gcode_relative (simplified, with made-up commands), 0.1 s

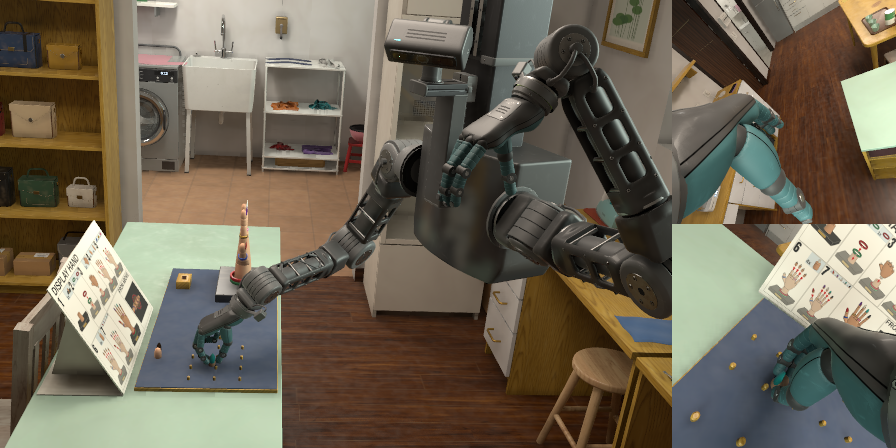R 510 -283 35, 5 -2 -100, 94 -35 5, 13, tips 15 33 124, 24 61 125, 6 61 125, -10 40 66. L 338 408 672, 0 0 -100, -100 0 0, 96, tips 15 12 123, 21 -106 124, 4 -106 125, -13 -107 122. Base. Camera 980 1189 980, -44 -83 -35, -89 45 7

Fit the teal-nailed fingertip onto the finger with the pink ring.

T1 G91 G1 X-1.3 Y-2.5 Z9.6 A0.0 B0.0 C0.0 S0.0
T1 M100 (thumb) 0.5 3.5 -1.3
T1 M100 (index) -0.1 -1.6 -0.3
T1 M100 (middle) 0.0 -1.6 -0.8
T1 M100 (ring) 0.0 0.0 -1.5
